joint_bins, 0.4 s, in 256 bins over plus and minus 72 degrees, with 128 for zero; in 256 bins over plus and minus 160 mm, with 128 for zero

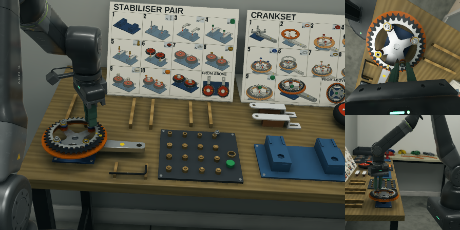R joints 10 34 98 0 48 -124, 476 -140 79, 0 0 -100, 92 40 0, 18. Torso joints 478. Base. Camera -441 -231 737, 81 -11 -57, -10 -99 5

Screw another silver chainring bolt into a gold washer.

128 128 128 128 128 128 0 128 128 128 128
